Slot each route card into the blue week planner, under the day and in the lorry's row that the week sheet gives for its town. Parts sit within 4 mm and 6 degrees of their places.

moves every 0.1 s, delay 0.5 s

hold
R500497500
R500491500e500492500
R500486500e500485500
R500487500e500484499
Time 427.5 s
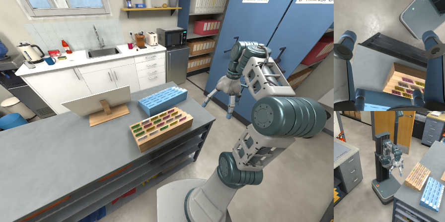C544 R574600368500600500400500491160t500407658i593500658m500593658r407500658e570550298

R500493500e500491500
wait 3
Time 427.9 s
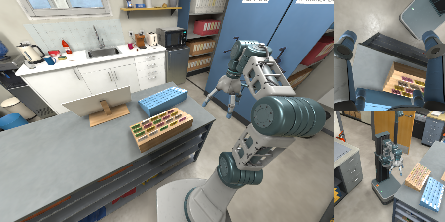C544 R574600368500600500400500491160t500407658i593500658m500593658r407500658e570550298

B500500498
B500500494
B500500488
B500500482
B500500476
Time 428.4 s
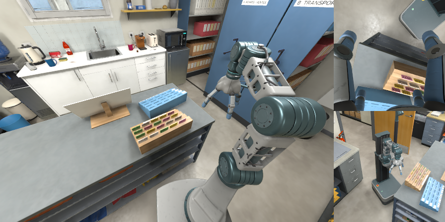C544 R574600368500600500400500491160t500407658i593500658m500593658r407500658e570550298

B499500472
B499500467
R501500499 B499500462
B500500457
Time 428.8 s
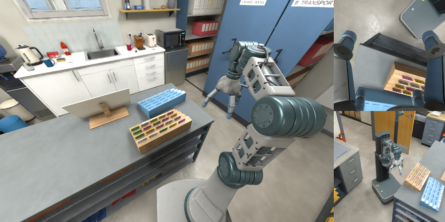C544 R574600368500600500400500491160t500407658i593500658m500593658r407500658e570550297

B500500454
B499500449
B499500445
B499500441
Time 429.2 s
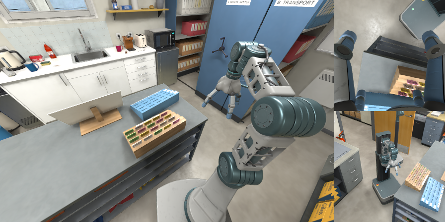C544 R574600368500600500400500491160t500407658i593500658m500593658r407500658e571550297

B499500437
B499500433
R501499499 B499500430
B499500427
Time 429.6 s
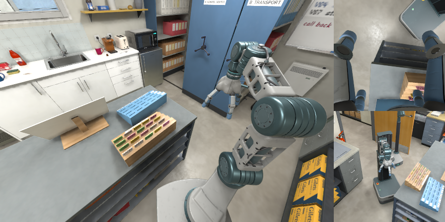C544 R574600368500600500400500491160t500407658i593500658m500593658r407500658e571550297

B499500424
R500500500 B499500422
B499500420
B499500418
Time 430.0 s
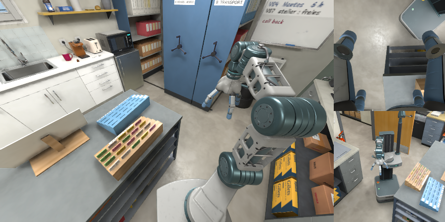C544 R574600368500600500400500491160t500407658i593500658m500593658r407500658e571550297

B499500416
B499500415
B499500414
B498500414
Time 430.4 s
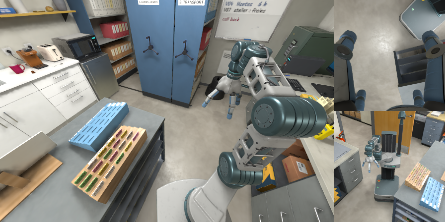C544 R574600368500600500400500491160t500407658i593500658m500593658r407500658e571550296

B498500414
B499500414
B499500414
B499500415
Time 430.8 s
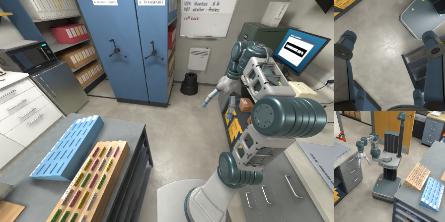C544 R574600368500600500400500491160t500407658i593500658m500593658r407500658e572550296

B499500417
B499500418
B499500420
B499500422
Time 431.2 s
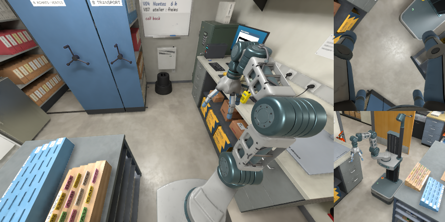C544 R574600368500600500400500491160t500407658i593500658m500593658r407500658e572550296

B499500425
B498500427
B499500431
B499500434
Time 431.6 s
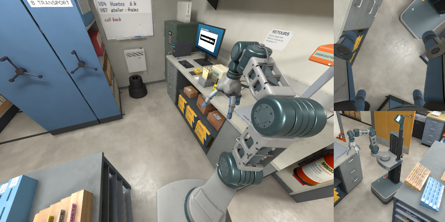C544 R574600368500600500400500491160t500407658i593500658m500593658r407500658e571550296

B499500438
B499500441
B499500446
B499500450
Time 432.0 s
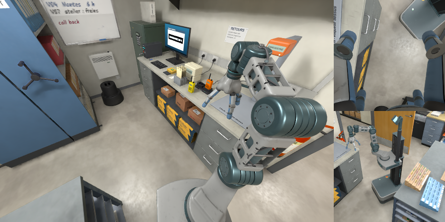C544 R574600368500600500400500491160t500407658i593500658m500593658r407500658e571550297

R499500500 B499500455
B500500459
B500500464
B499500469
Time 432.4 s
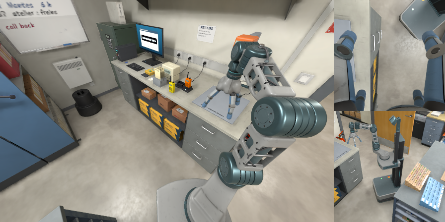C544 R574600368500600500400500491160t500407658i593500658m500593658r407500658e571550297

B499500474
B500500479
R499500501 B500500484
B500500489
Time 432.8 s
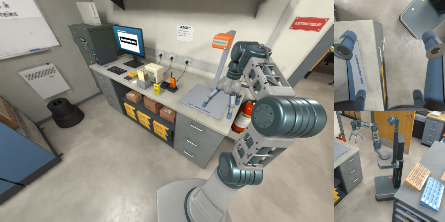C544 R574600368500600500400500491160t500407658i593500658m500593658r407500658e571550297

hold
hold
B502500505
B504500510
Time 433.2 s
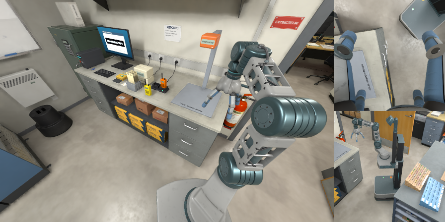C544 R574600368500600500400500491160t500407658i593500658m500593658r407500658e570550297

B506500516
B508500520
B510500524
R499500501 B511500527
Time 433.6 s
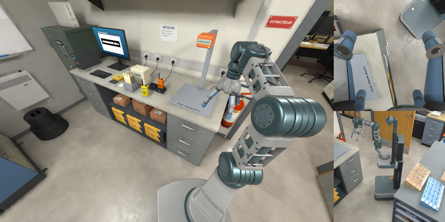C544 R574600368500600500400500491160t500407658i593500658m500593658r407500658e570550298

B513500532
B515500536
B517501540
B519501544
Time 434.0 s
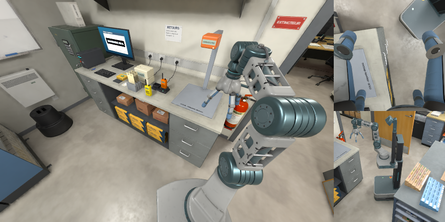C544 R574600368500600500400500491160t500407658i593500658m500593658r407500658e569550299

B521501548
R499500500 B522501551
B524501555
B525501558
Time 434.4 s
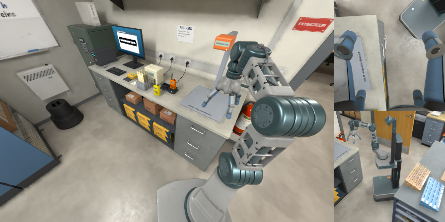C544 R574600368500600500400500491160t500407658i593500658m500593658r407500658e569550299

B527502562
B528502566
B529502568
B530502569
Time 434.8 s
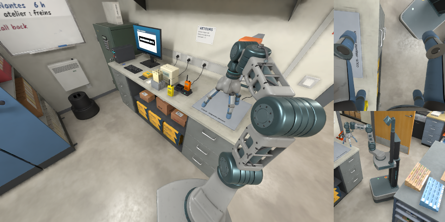C544 R573600368500600500400500491160t500407658i593500658m500593658r407500658e568550300

B531502572
B532502575
B534503578
R499500500 B535503580
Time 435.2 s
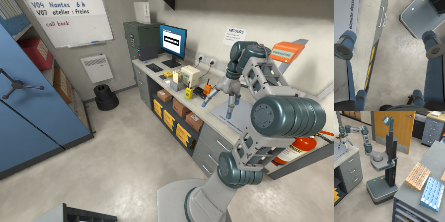C544 R573600368500600500400500491160t500407658i593500658m500593658r407500658e568550300

B535503580
B535503580
B536503582
B536503583
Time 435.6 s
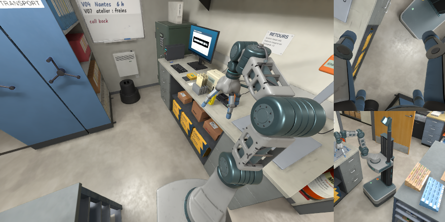C544 R573600368500600500400500491160t500407658i593500658m500593658r407500658e568550301

B536503584
B537504585
B537504586
B537504584
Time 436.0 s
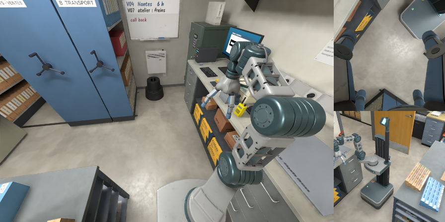C544 R573600368500600500400500491160t500407658i593500658m500593658r407500658e568550301

B537504582
B537504583
B536504583
B536503581
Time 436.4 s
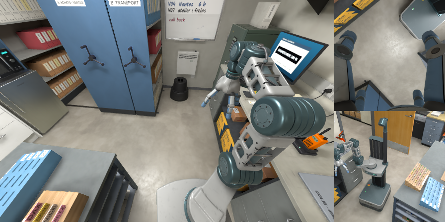C544 R573600368500600500400500491160t500407658i593500658m500593658r407500658e568550301

B535503579
B535503580
B534504580
B533503577
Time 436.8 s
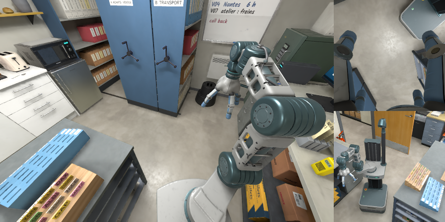C544 R573600368500600500400500491160t500407658i593500658m500593658r407500658e568550300

B532503573
B531503570
B530503569
B529503565
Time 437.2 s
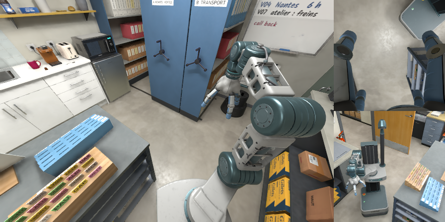C544 R573600368500600500400500491160t500407658i593500658m500593658r407500658e568550300

B528503561
B527503558
B525502554
B524502549
